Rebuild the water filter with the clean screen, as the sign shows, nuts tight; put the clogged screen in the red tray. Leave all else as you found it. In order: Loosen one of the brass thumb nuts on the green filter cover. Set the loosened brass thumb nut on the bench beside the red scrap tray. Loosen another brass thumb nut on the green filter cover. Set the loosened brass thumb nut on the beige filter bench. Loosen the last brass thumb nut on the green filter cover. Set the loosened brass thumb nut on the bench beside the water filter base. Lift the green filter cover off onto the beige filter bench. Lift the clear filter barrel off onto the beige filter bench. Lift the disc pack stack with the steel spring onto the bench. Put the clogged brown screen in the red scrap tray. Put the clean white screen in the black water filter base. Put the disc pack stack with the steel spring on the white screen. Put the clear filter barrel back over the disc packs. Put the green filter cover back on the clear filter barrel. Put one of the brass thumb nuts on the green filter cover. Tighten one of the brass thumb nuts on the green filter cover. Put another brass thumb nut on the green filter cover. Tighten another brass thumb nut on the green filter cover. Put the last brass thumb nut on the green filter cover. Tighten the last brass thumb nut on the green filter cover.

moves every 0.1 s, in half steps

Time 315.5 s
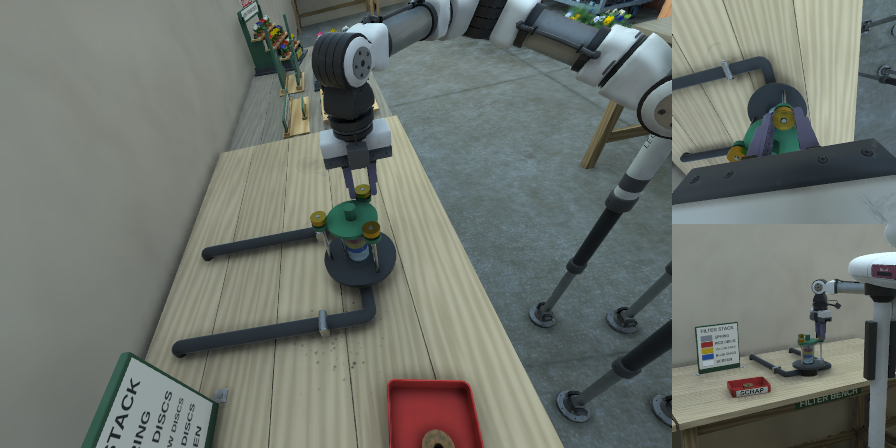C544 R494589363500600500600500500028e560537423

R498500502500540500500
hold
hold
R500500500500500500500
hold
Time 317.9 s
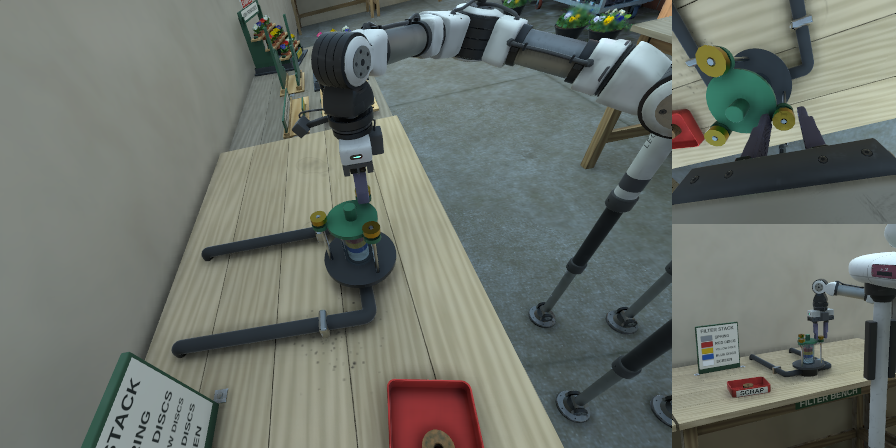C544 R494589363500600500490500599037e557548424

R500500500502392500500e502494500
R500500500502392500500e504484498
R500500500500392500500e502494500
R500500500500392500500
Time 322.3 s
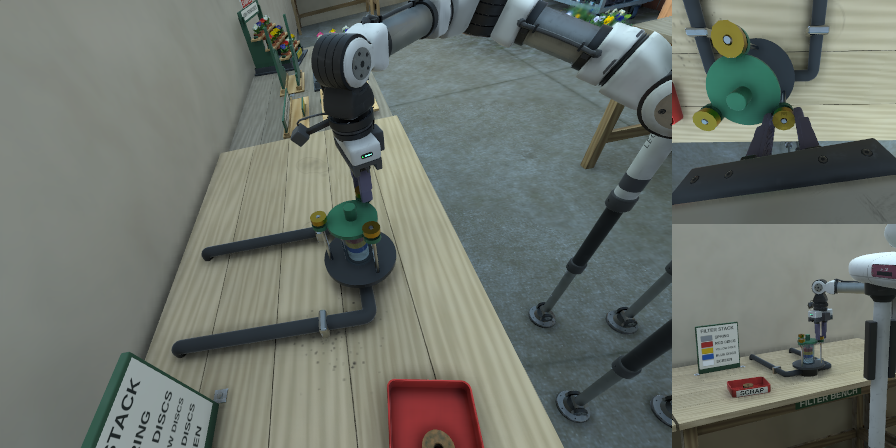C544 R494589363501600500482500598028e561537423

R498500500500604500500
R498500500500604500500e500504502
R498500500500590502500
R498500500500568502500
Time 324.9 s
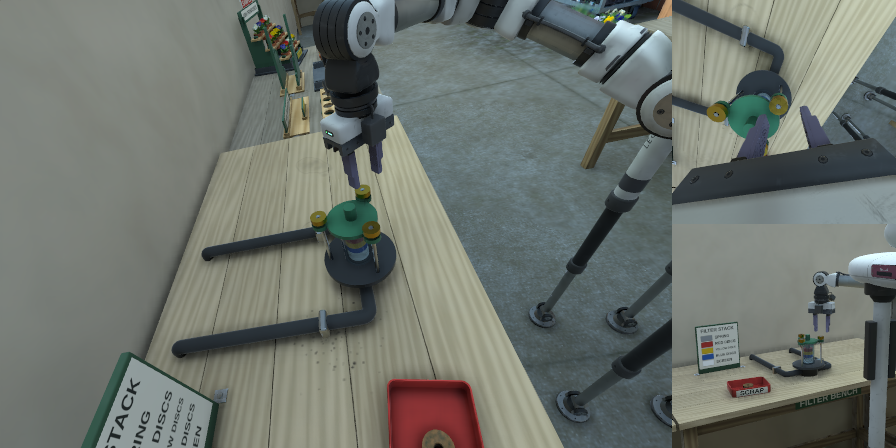C544 R497578363500600500578500563044e563532423

R566440505500500500536e533488526
R572446506e531494526
R568454506
R552466504
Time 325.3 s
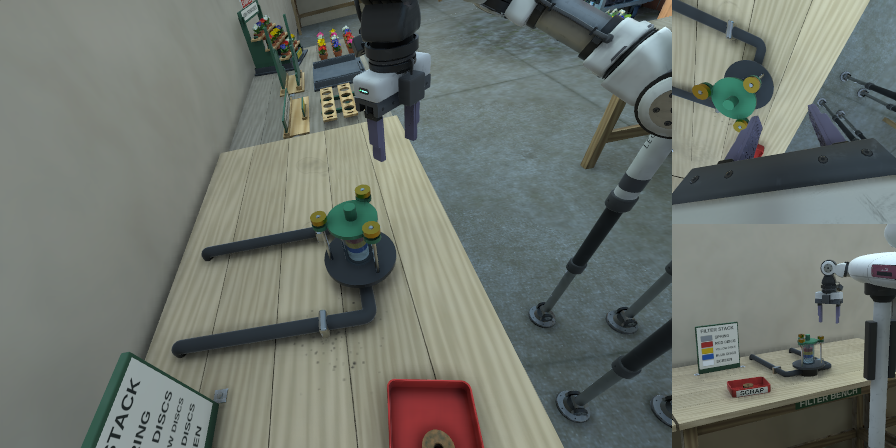C544 R512566364499600500578501563073e571529429

R534478502
R516490500
hold
hold
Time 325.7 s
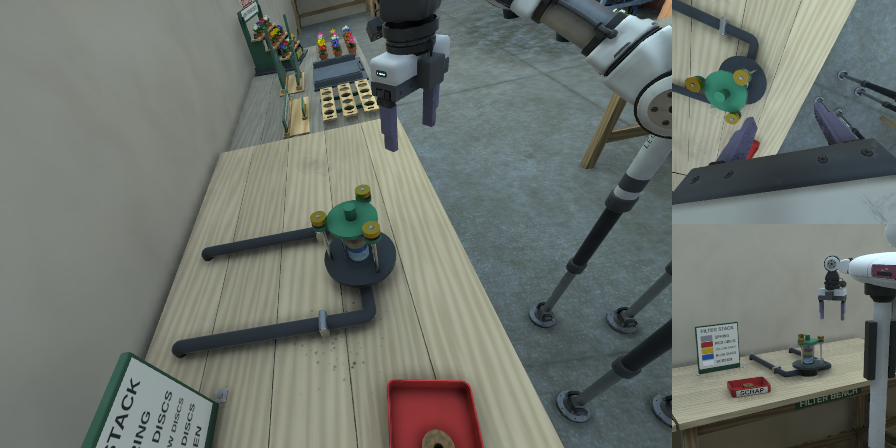C544 R516563364500600499578501563080e574528430

hold
hold
hold
hold
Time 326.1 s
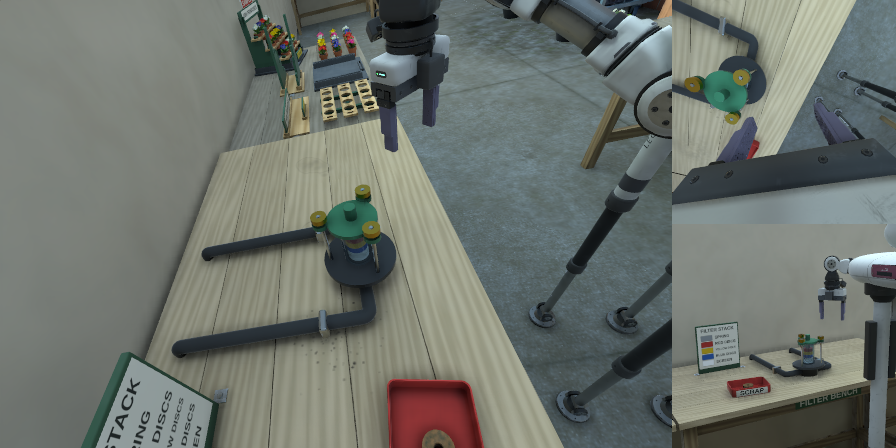C544 R516563364500600499578500563080e574528430

hold
hold
hold
hold
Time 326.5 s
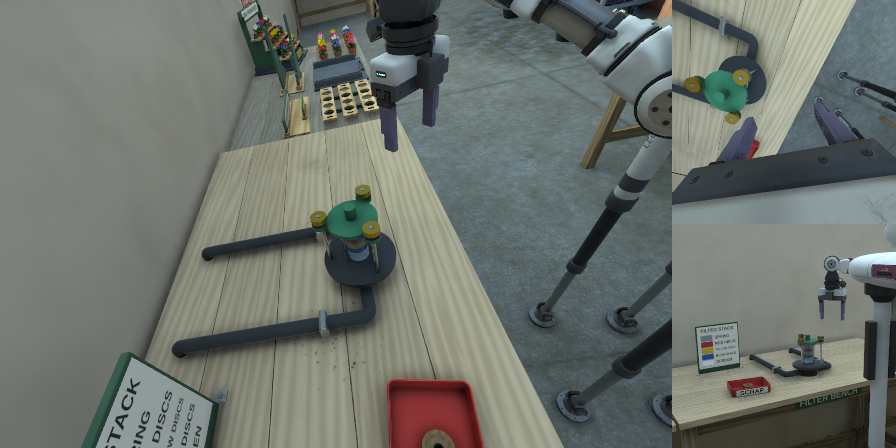C544 R516563364500600499578500563080e574528430

done
